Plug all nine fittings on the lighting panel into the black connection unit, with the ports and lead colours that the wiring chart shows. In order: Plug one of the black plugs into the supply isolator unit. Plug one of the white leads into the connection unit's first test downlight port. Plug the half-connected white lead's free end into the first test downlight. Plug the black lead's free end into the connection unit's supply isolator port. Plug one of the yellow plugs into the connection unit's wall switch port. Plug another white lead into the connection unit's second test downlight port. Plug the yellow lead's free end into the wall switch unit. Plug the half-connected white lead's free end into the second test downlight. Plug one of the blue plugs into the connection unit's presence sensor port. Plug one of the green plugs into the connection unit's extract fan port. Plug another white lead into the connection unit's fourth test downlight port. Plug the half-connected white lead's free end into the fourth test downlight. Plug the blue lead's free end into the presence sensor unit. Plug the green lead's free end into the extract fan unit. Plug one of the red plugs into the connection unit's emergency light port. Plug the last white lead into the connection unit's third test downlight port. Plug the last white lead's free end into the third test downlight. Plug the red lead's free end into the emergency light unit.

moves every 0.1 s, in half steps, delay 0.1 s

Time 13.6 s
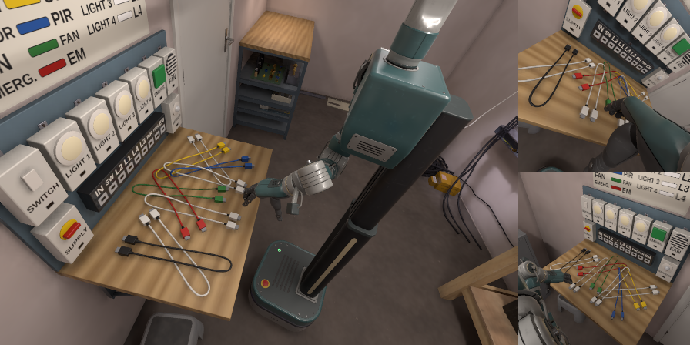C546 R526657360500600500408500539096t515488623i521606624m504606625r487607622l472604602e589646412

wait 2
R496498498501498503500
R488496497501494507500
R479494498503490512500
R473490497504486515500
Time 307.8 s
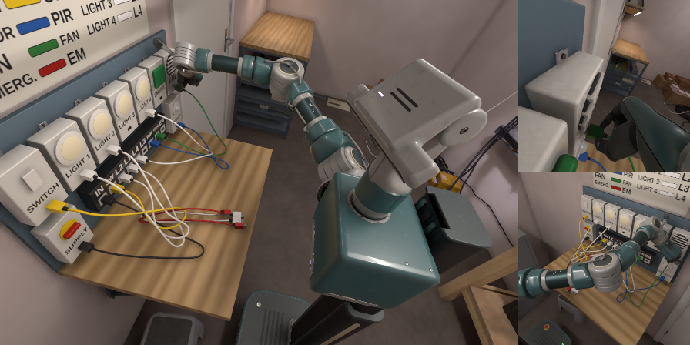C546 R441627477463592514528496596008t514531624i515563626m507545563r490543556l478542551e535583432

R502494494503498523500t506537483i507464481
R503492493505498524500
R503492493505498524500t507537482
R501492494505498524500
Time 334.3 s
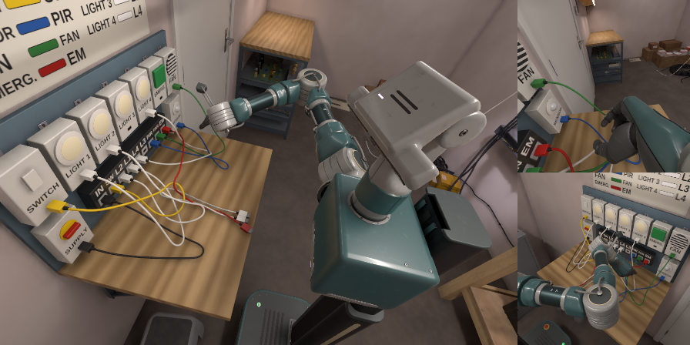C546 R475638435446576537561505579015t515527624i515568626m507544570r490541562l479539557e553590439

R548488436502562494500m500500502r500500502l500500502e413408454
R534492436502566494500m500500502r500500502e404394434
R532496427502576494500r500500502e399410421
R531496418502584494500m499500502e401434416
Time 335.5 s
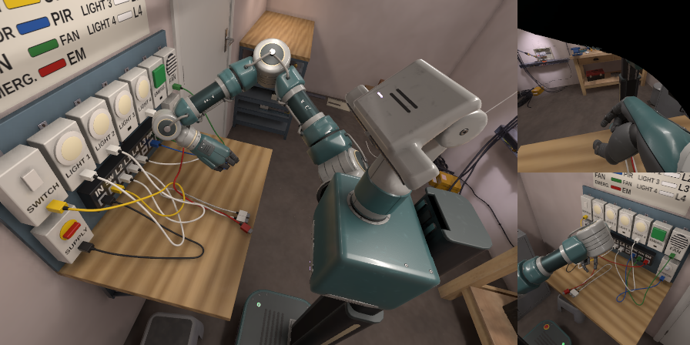C546 R498636389549574545571496429015t515526624i515568626m506544574r490540566l478539559e519569416

R527522433495586496500e551576572
R524542445495582496500e558584571
R517568461496572498500e558590562
R511586479498560499500e553582549
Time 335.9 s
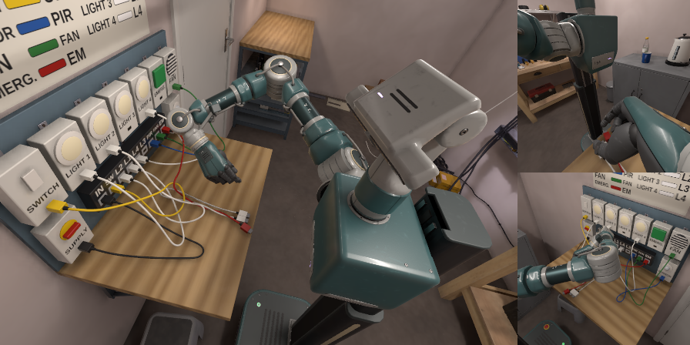C546 R503644377566574510523493403015t515526624i515568626m506544574r490540566l479539559e530585430

R507594490498548499500e540572533
R503594497497540501500e534562523
R503594499497536501500e530552517
R502586501499532502500e524544515
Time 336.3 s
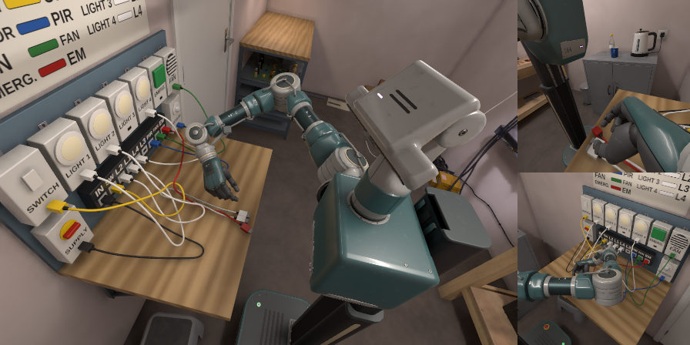C546 R504663375567573489493492401015t515526624i515568626m506544574r490540566l479539559e537598435

R502568501499524502500e519534511
R502546501499516502500
R503524499500508500500
R501506498502504501500
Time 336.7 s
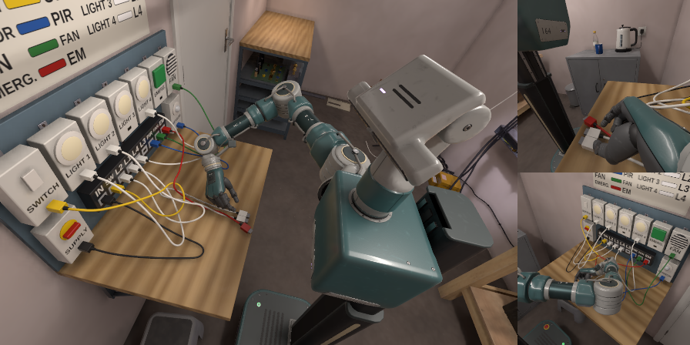C546 R504674375565573480481491402015t515526624i515568626m506544574r490540566l479539559e540603436

hold
hold
R503500499500500504500t500496501i500503500
R504502500501500507500t500493501i500506500
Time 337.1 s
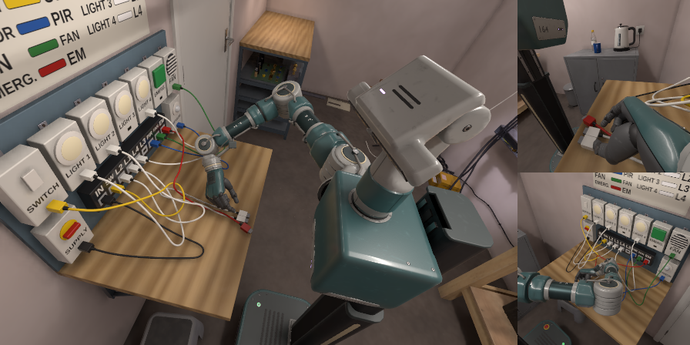C546 R504674375564574480480492402015t515526624i515568626m506544574r490540566l479539559e540603437

R506502502505500513500t500494500
R505504504507500518500
R503506508508500521500
R503508508508500521500
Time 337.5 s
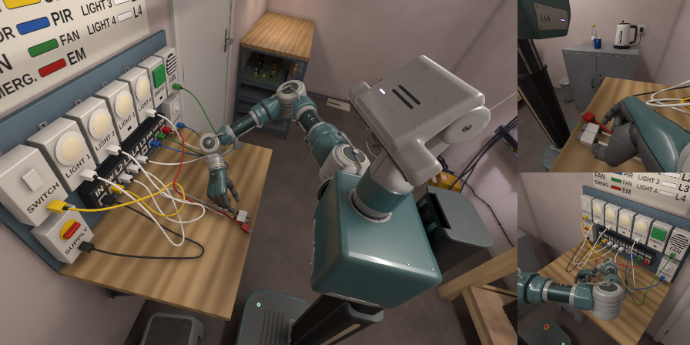C546 R505675377555582484481493402024t515520624i515574626m506544575r490540566l479539559e545602438

R504508506508502523500
R506508507508502521500
R506508507510502522500
R504508506509502519500
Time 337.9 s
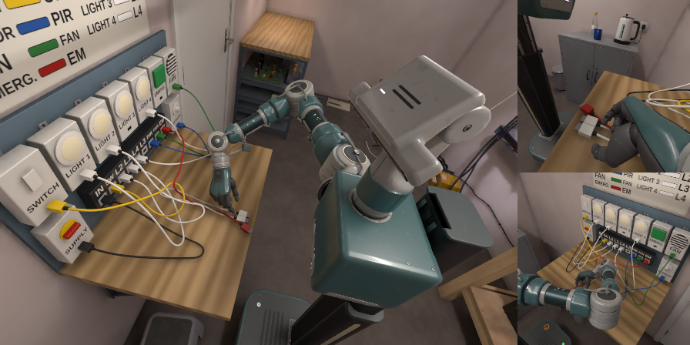C546 R505678379542590488480497402024t515520624i515574626m506544575r490540566l479539559e552601440

R503510503506500516500
R504512502505500509500
R503516499
R503518499
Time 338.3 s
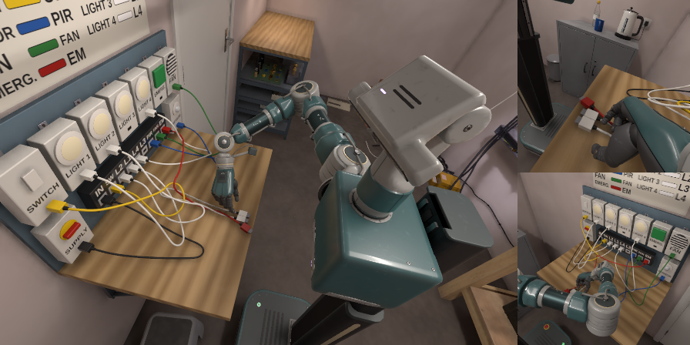C546 R505680380535593492480499402024t515520624i515574626m506544575r490540566l479539559e555602441

R503512499
R502504496499500502500
R499500487
R499498478
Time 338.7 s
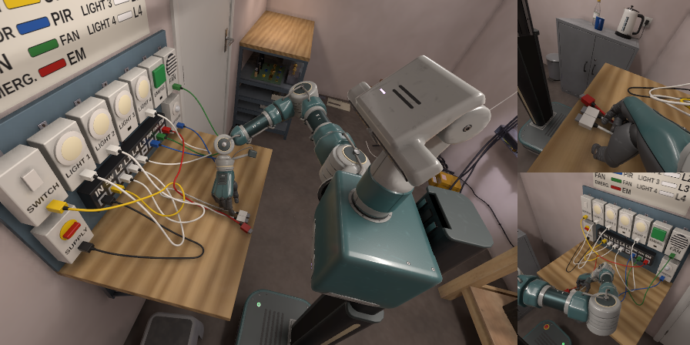C546 R505682379535593491480498402024t515520624i515574626m506544575r490540566l479539559e554602440

R498498475
R500498480
R507498494
R515496506
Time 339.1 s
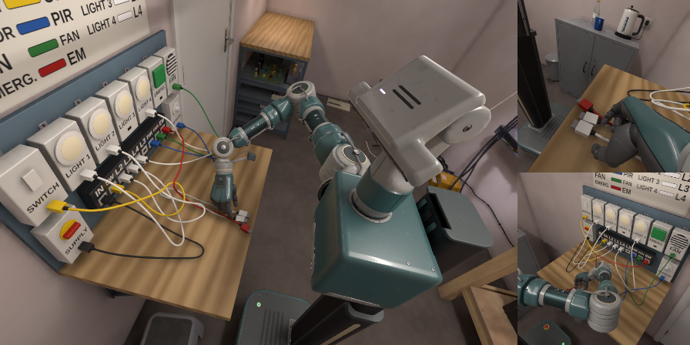C546 R504682376535593491480498402024t515520624i515574626m506544575r490540566l479539559e553602440

R524498506
R529500498
R529504493501500498500
R525506493502500496500
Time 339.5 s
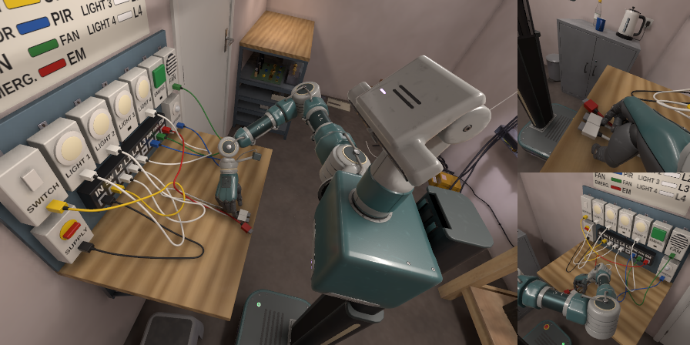C546 R509682376535593491480498402024t515520624i515574626m506544575r490540566l479539559e558603441

R513506495498500490500
R505506498496500483500
R500506500496500474500
R498508499494498469500e448502490
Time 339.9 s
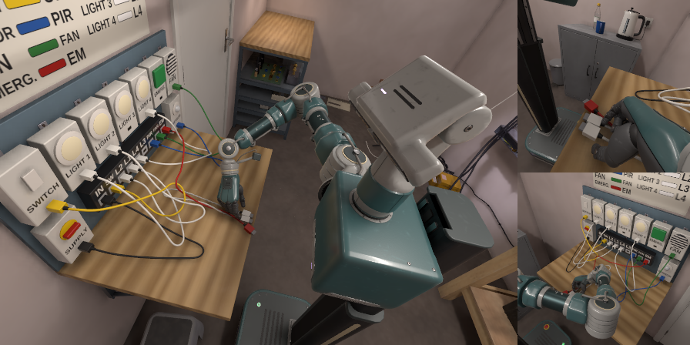C546 R511682376544589489479498402024t515520624i515574625m506544575r490540566l479539559e554603440

R498508499494498469500e446502488
R501506498495500472500e449504487
R503506499497500477500
R503504499498500484500
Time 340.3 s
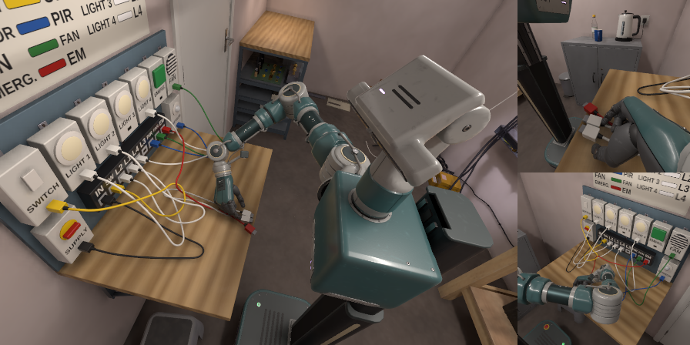C546 R511683376561578485479497402024t515520624i515574625m506544575r490540566l479539559e545603438

hold
hold
R503500497501498498500
R503490499
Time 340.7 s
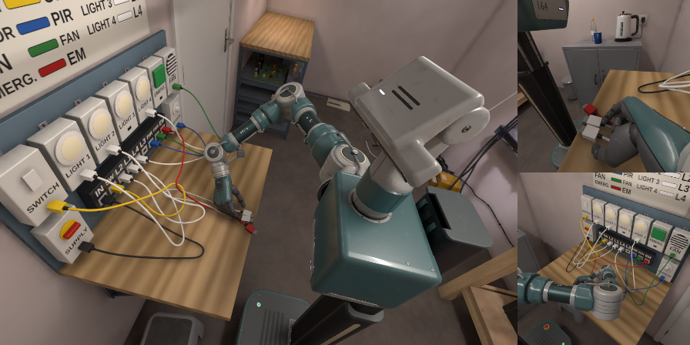C546 R511682376563576484479497402024t515520624i515574626m506544575r490540566l479539559e543604438

R502480501i500500499
R506474507
R512476512
R522488520i500500501
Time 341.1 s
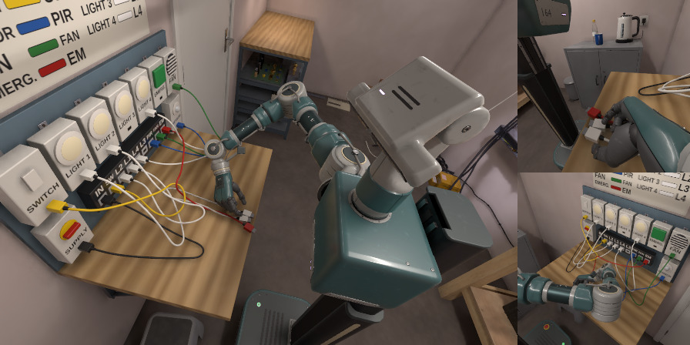C546 R512678378564576485480498402024t515520624i515574625m506544575r490540566l479539559e546602439

R528498525i500500501
R522510518
R510514507
R503512499
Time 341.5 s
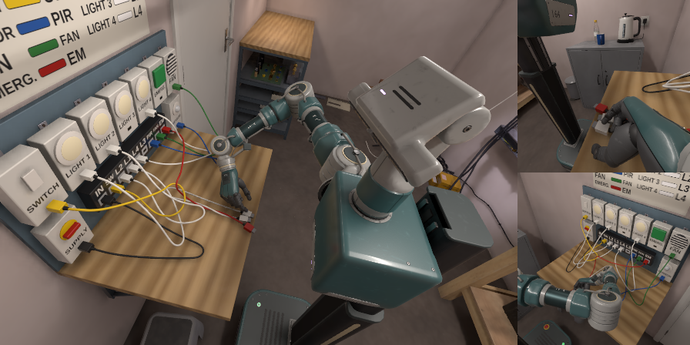C546 R516680382564576485479497402024t515520624i515574626m506544574r490540566l479539559e551603440

R499504497
R498500506
R494500513
R491500520
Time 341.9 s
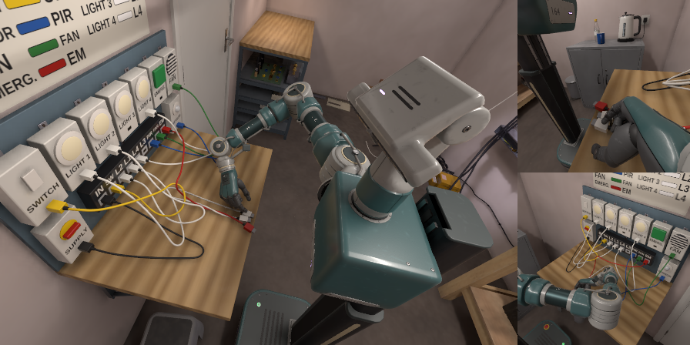C546 R515680383564575485480498402024t515520624i515574626m506544574r490540566l479539559e550603440

R490500524
R490498522
R493498517
R494498508
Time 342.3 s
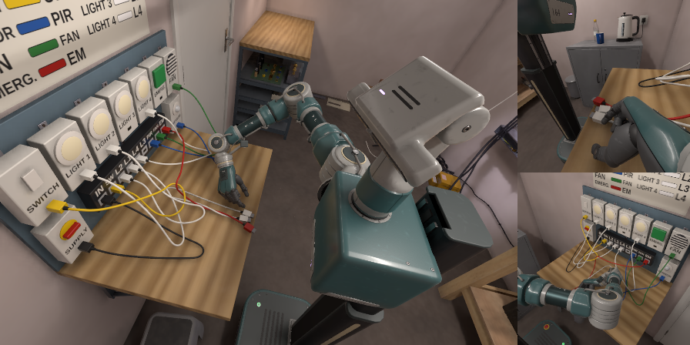C546 R513680388564575485479497402024t515520624i515574626m506544574r490540566l479539559e550603440

Re508510501
R499488497
R496478494
R480472485503502499500
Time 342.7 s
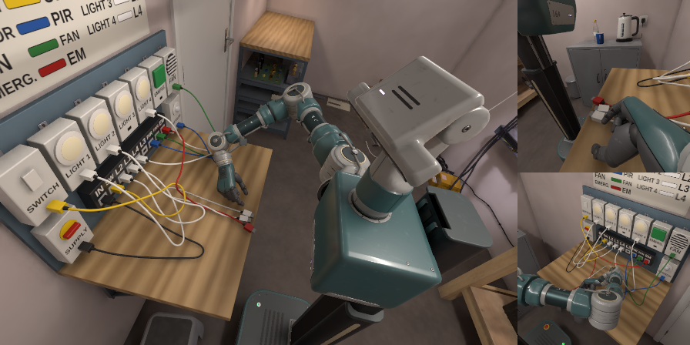C546 R512678388564576485480497402024t515520624i515574626m506544574r490540566l479539559e550603440

R467476475
R465482474501502498500
R475488478501502498500
R488494488
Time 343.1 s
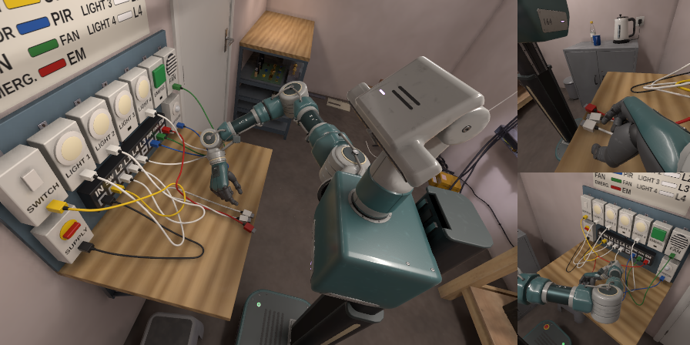C546 R505674384565575485478499402024t515520624i515574626m506544574r490540566l479539559e545602438

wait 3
R502500496
hold
R502500496
R502500496
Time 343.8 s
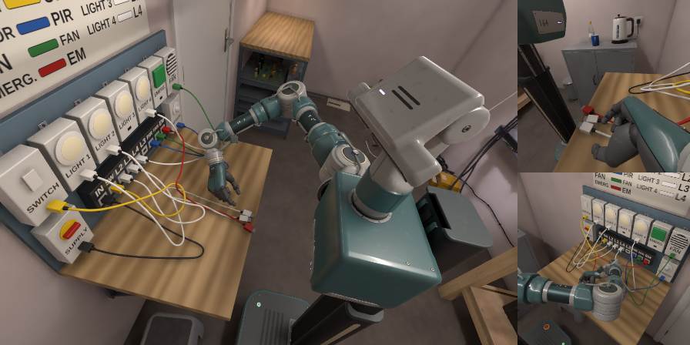C546 R505674383565575485478499402024t515520624i515574626m506544574r490540566l479539559e544602438

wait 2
R507504490502504501500t501502500i500497500
R512508483503506503500t501508500i500491500
R513512480502506505500t500511500i500488500
R512512481502506505500t500504500i500495499
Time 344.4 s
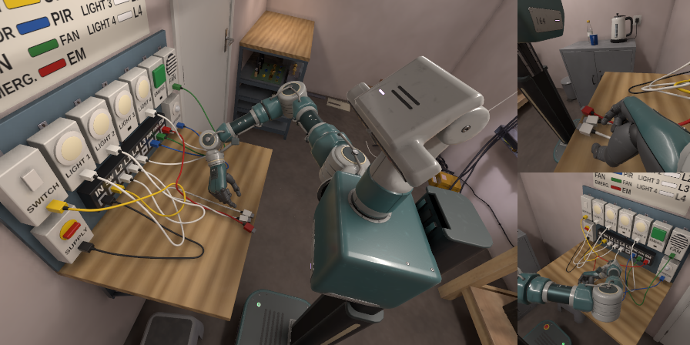C546 R506676381563576484475500403018t515524624i515569626m506544574r490540566l479539559e546603439

R512512481502508505500t501516496i502484495m500500497r500501498l500501498
R512510481t500501500i500498500m500499500r500501500l501500500
R508512486501504503500t500501501r500500501
R503516493t500502500i500499500m500500501r500500501
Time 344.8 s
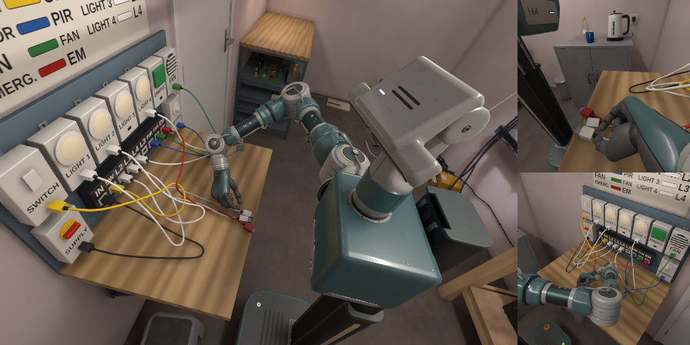C546 R508678378561578482472500404002t516534623i516559624m506543573r490541565l479539559e548603439

R501518498t502520493i503481492m500500497r500500497l500500498
R501518498t500499500i500501500m500501500r500499500l499500500
R503514499t499494502m500500501r500500501l500500501
R503512499r500500502
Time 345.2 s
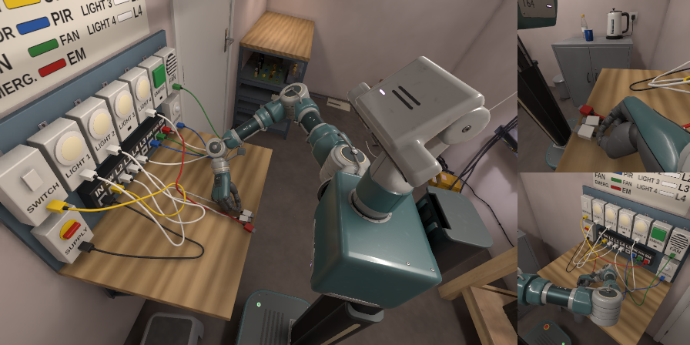C546 R508682378560578482471500404000t516538622i517555623m506544573r490540565l478539559e547605439

hold
Ri499502501
hold
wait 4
R501498498
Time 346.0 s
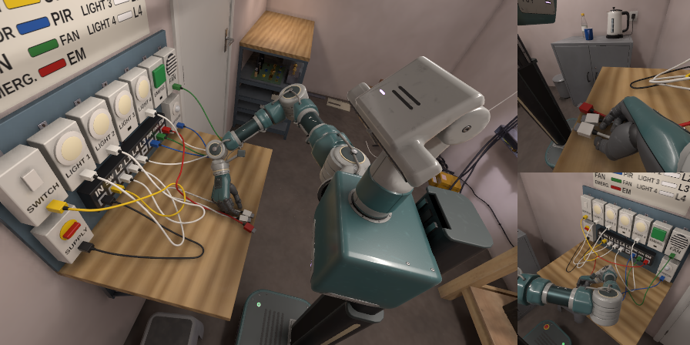C546 R508683378560578482471500404006t515532624i515562626m506543574r490540566l479539560e547605439

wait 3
Rt500505500i501494500
R501502498
Rt500505500i501493500
Rt500505500i501493500
R503500497t500504500i501494499
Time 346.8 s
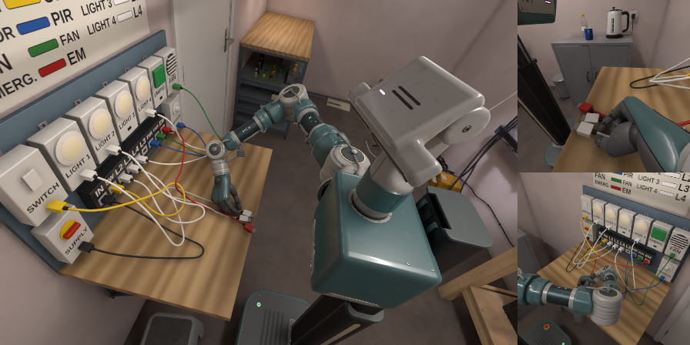C546 R508684378560578482471500404000t515537624i516556626m506543574r490540566l479539560e546605439

R503500499t500504500i501494499
R500498509t500505500i501494499
R496498518t500507499
R495498526t500507499i501494498
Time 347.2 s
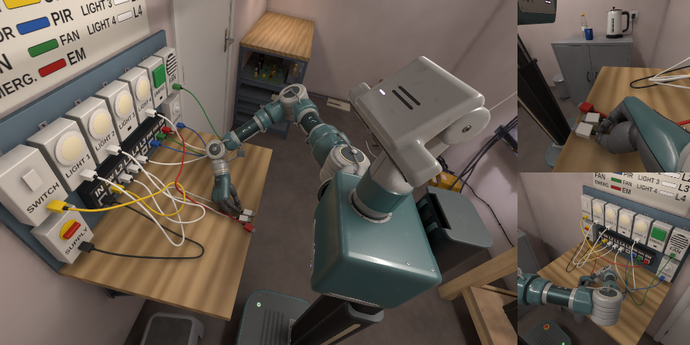C546 R508683379560578482471500404000t515539625i517552626m506543574r490540566l479539560e547605439

R495498526t500507499
R495498526t500507497i500494498m500500499r500500499l500500499
R497498523t501513495i501489496m500500497r500500497l500500497
R498500514t502516493i503484494l501500497
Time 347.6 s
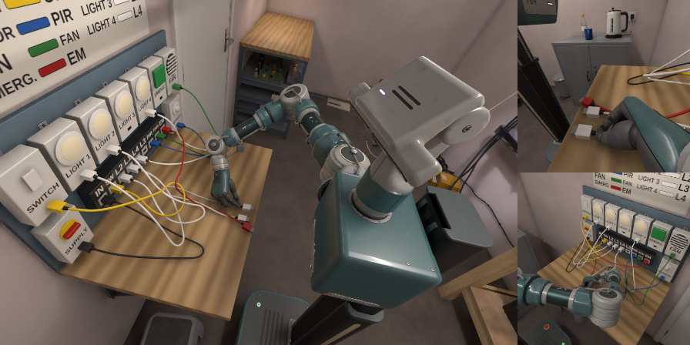C546 R506683385560578482471500404000t515542625i517551626m506543574r490540566l479539559e548605439

Rm500500497r500500497
Rm500500497r500500497l501501497
Rt503517494m500500497
Rr500500498l500500498
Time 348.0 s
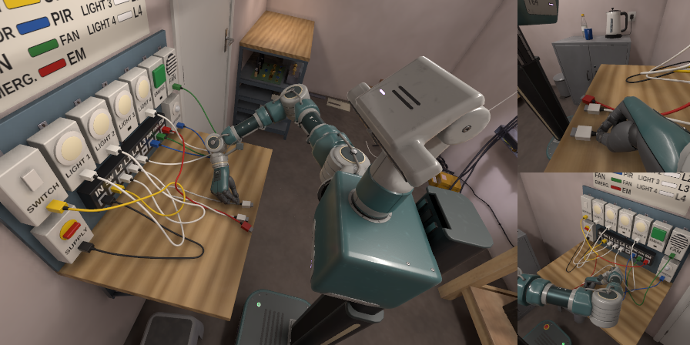C546 R506683386560578482471500404000t514541625i517550625m506544569r490540561l479540555e548605439

Rt502509497i501493497m500499500r499500500l501500500
Rt502494500i499509501m500500503r500500502l500500502
Rt501484499i498519501m500500505r500500504l500500502
Rt501484499i498522500m500501505r500500504
Ri498522498r500500502l500500502
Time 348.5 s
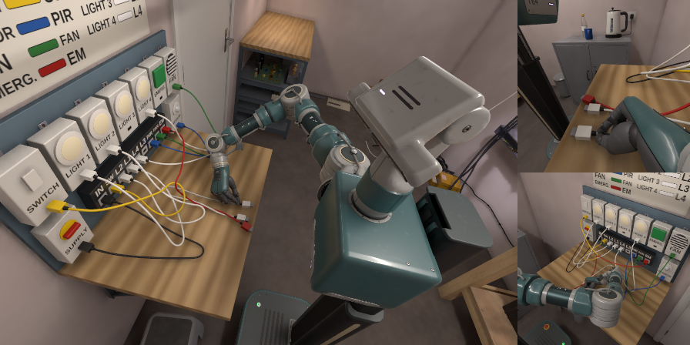C546 R506683387560578482471500404004t515532624i516558627m506543572r490540564l479539557e548605439

Ri499511498r500500502
Ri500501500l500500502
Ri500496501
Rl500500501
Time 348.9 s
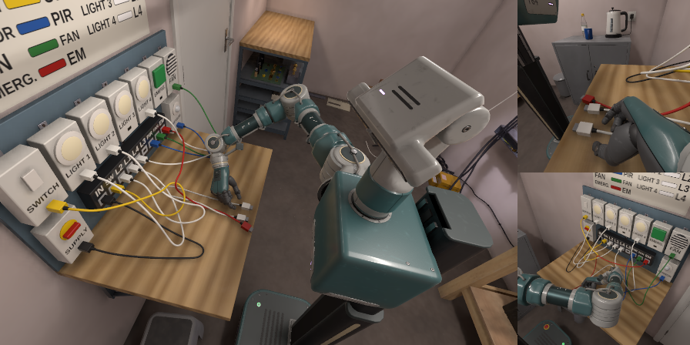C546 R506683386560578482471500404020t515524624i515573625m506544574r490540566l479539559e548605439

R502496496500498500500
R502496496499488497500
R502496494498474495500
R503500493499468493500
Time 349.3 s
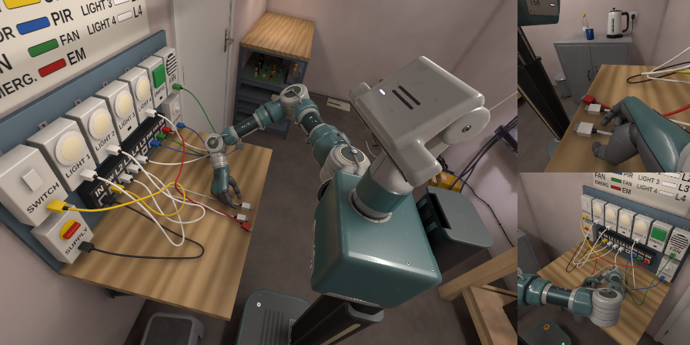C546 R506683386562577485476500403019t515523624i515570626m506544574r490540566l478539559e544605438

R504500491500468491500
R509500493500480496500
R513498495501492498500
R519498497
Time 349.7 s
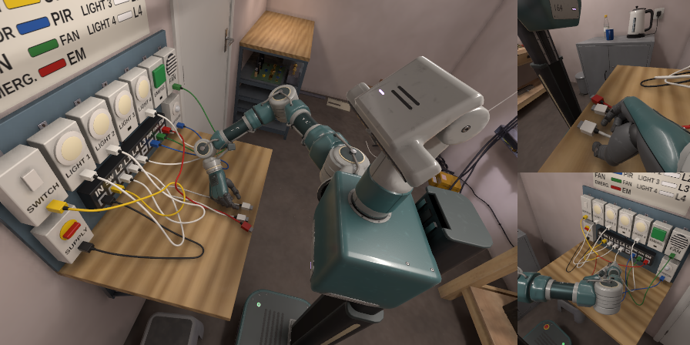C546 R507683386567574496494500400019t515523624i515570626m506544574r490540566l478539559e538606436

R520500498
R520500498
R521500496
hold
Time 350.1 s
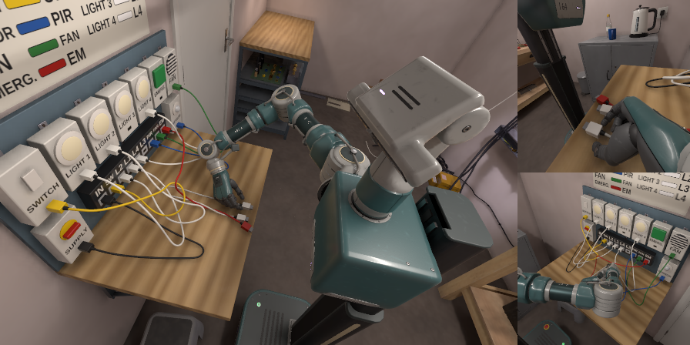C546 R511683386567574496494500400019t515523624i515570626m506544574r490540566l478539559e542606437

hold
hold
R502498496497512503500t500501501i500496500
R502498494496524505500t500504501i500494500
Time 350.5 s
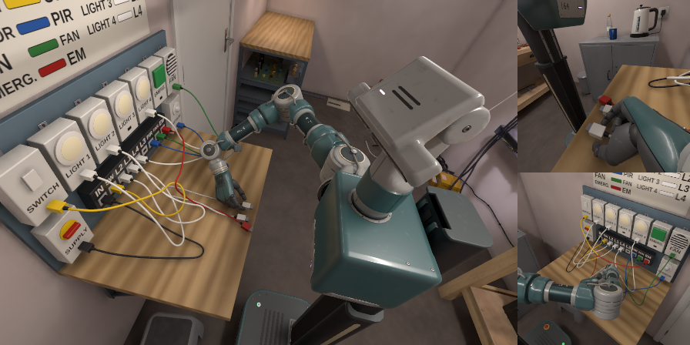C546 R512683385567574496494500400019t515523624i515570626m506544574r490540566l478539559e543606438

R503500497497520503500t500504500i500493500
R501498498t500506500i500493500
R499484497499502502500t500506500i501493500
R499468497500500500500t500502500i500497500
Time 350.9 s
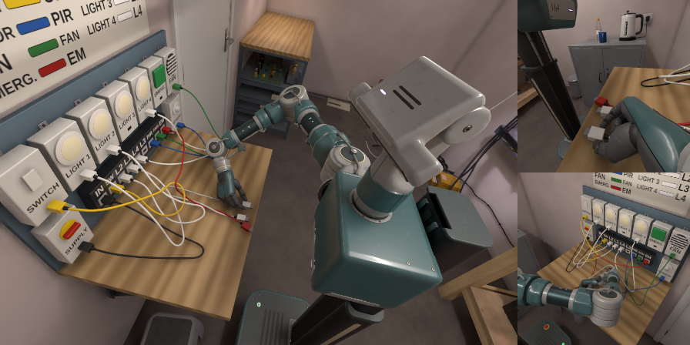C546 R512683385565575486483497402011t515527625i515563626m506544574r490540566l478539559e547606439

R497444501500490500500t501512496i502486495m500500499r500500499l501500499
R491428505500478500500t503524491i505475489m500500497r500500497l501500497
R483430510502460501500t504534485i507467483
R477442512503446499500i504469484m500500497r500500497e435472478
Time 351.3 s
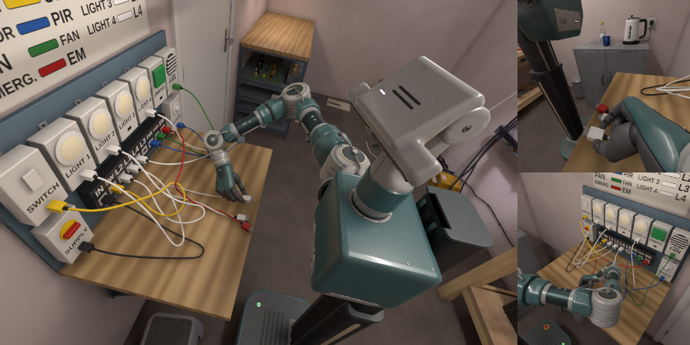C546 R511671386565576493493497400008t515529624i521560626m506544573r490540564l479539557e545602438

R473446517501438498500t507533486i500468483m500500497r500500497l500500498
R472446519501434498500i504468484m500500497r500500497l500500498
R472448519503432499500i506469484m500500497r500500497l500501498
R473450517503432499500
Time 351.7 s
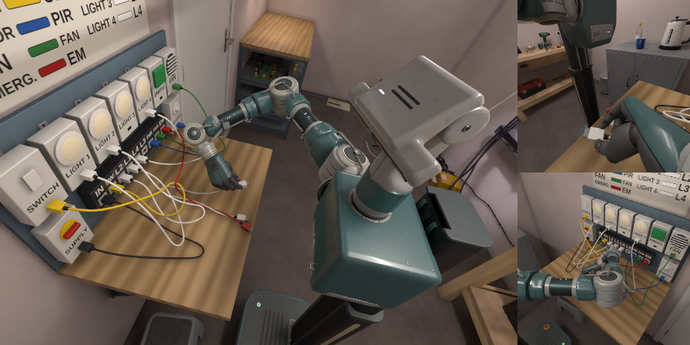C546 R505660391562575522536497407008t514529624i516560625m506544569r490540561l479540555e530597432

R472454514502432501500t506534485m500500497r500501497l500501498e441468461
R470458513502432501500e446456459
R467462510502434501500e445438450
R467468510500434500500t505534486m500500497r499501498l500501498e451428446
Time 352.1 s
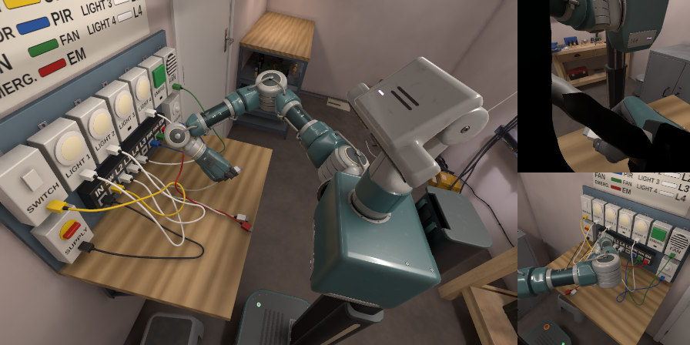C546 R498651396544576548575498434008t516529624i516560625m507544566r490541558l479541553e519588424

R466472509500434500500e460430446
R466472509500434500500e471442452
R466472509500434500500t504534485m500501499r500502499e482452462
R466472509500434500500e492460473
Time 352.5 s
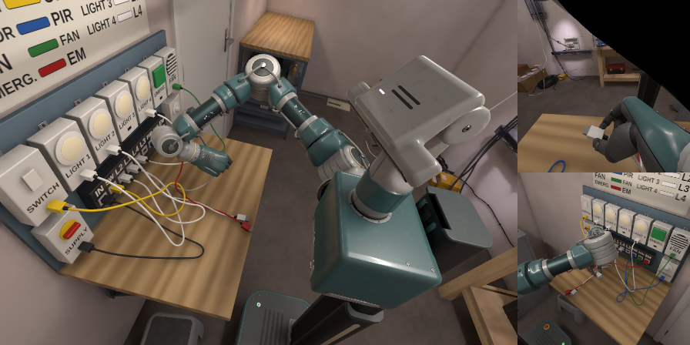C546 R489645399518576563597498475009t517529624i516560625m507544563r490541556l478542551e513575414

R466472509499434502500e500458476
R465474511499434502500e506462485
R463480510502434501500e511472494
R460488511500434500500e515482505
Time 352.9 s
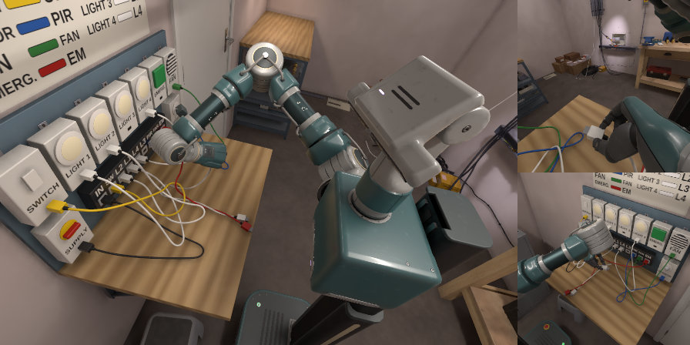C546 R480640402487576563598499522009t517529624i516560625m507545563r490543556l478542551e514567411

R456496511500434500500
R453500512499434502500
R451508513499434502500
R446514514499434502500e530512532
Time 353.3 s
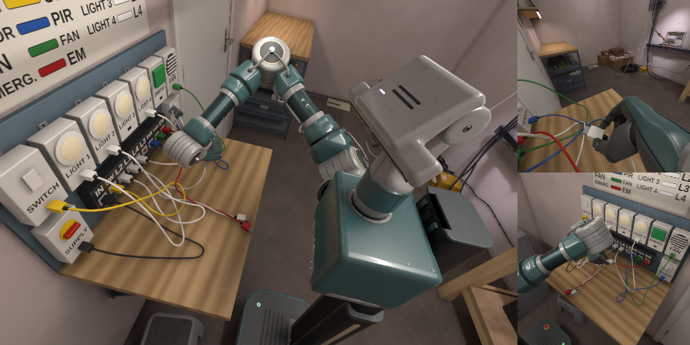C546 R470640404459577550577499564009t517529624i516560625m507545563r490543556l478542551e518565414

R439524515499434502500e528524536
R429536517500436500500e526548546
R417552521499442502500e519582552
R407564523499452502500e510604548
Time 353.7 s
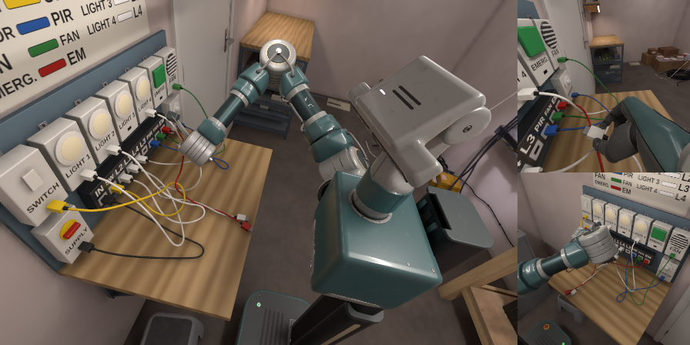C546 R455646407442577526540499592009t517529624i516560625m507545563r490543556l478542551e523574422

R409560524499466502500e498596530
R418544519499478502500e484564506
R438524512t502534486
R457508508
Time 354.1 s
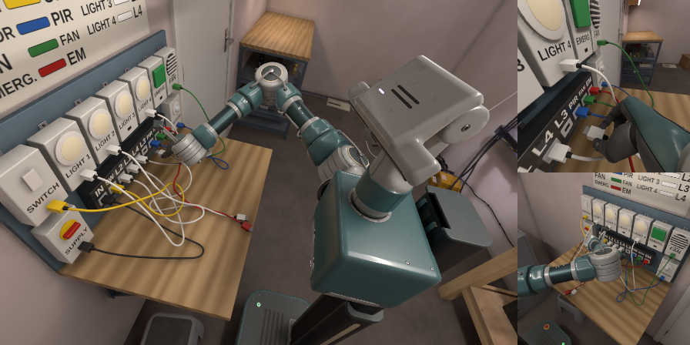C546 R437657411438577512519500598009t517529624i516560625m507545563r490543556l478542551e520588425

R479502504499500502500
hold
hold
hold
